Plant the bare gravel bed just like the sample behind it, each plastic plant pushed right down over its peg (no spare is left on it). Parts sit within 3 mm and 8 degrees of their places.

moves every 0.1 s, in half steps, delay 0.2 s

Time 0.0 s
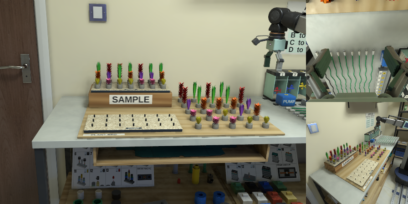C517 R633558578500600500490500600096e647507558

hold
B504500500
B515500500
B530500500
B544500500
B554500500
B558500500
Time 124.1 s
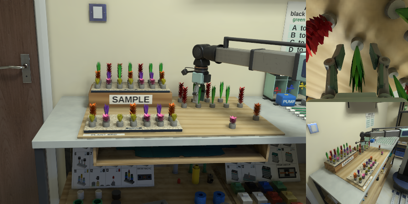C517 R557600594500600500563500578049e572543574

hold
hold
hold
R499496498
R493478493
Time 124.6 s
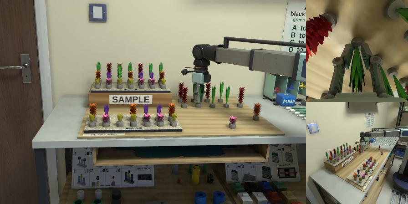C517 R557600594500600500563500578023e572543574

R485456483
R468442468
R450440451
R431444435
R415452421
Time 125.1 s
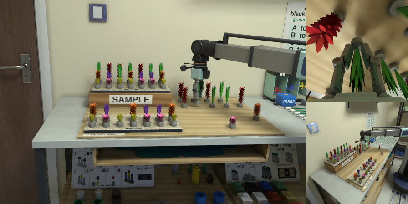C517 R553592590500600500563500578023e569536570

R401460414
R391468410
R385474411
R382480414
R380484417
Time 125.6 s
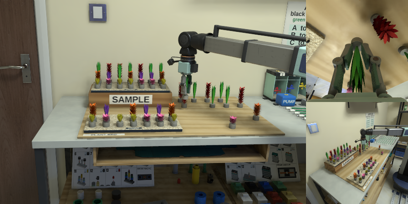C517 R534584574500600500563500578023e552529556

R376488422
R373490426
R368492429
R366494433
R363494440
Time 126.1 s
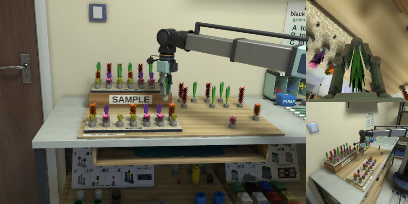C517 R510582558500600500563500578023e530527544

R362496445
R360496451
R358496455
R357496460
R356498466
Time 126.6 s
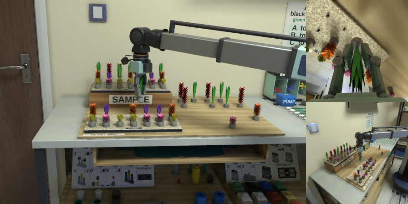C517 R482581547500600500563500578023e504526535

R356498470
R356500474
R361500478
R380502486
R404504490
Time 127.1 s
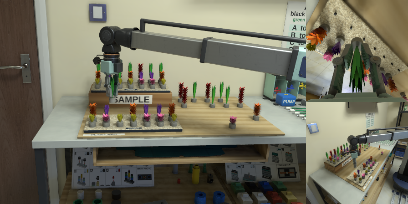C517 R454581541500600500563500578023e477525531

R440504495
hold
hold
R497500499
hold
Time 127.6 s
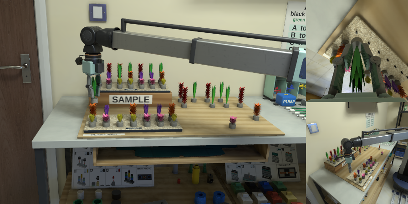C517 R442581540500600500563500578023e465526530

hold
R498522501
R498544501
R498562501
R500566500
R500556500
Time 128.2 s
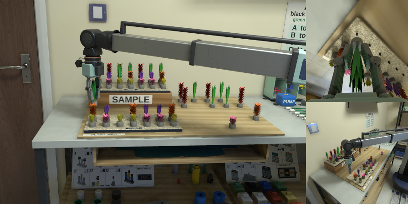C517 R441586540500600500563500578023e464530530

R500546500
R500538500
R500532500
R500524500
R500516500
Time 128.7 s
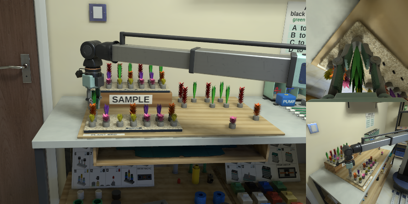C517 R442596540500600500563500578023e464539530

hold
hold
R500506500500500500518
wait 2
R500506500
hold
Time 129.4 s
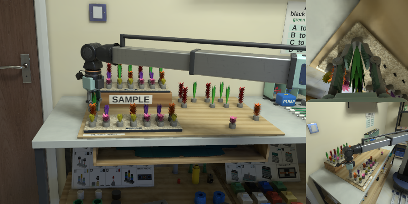C517 R442597540500600500563500578033e465541530

hold
R500482500
R500446500
R500406500
R500376500
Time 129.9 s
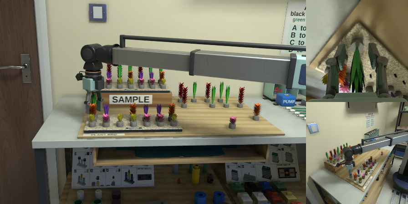C517 R442597540500600500563500578044e465538530

R507364503
R517366508
R535384518499500498503
R557412530
R583446545500500500505
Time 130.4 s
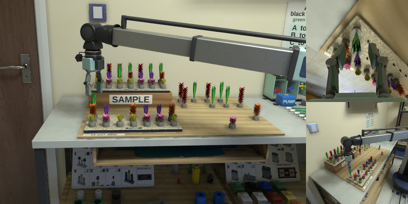C517 R443573541500600500563500578044e467516531

R606476556500500500500
R623496564
R631508569
R635512571
R635514571
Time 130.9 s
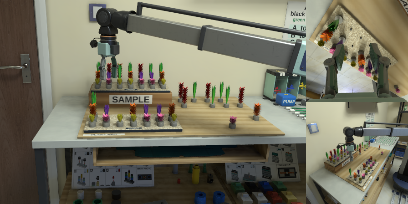C517 R461564551500600500563500578049e486511540

R636514570
R636514570
R636514570
R635514571
R635516571
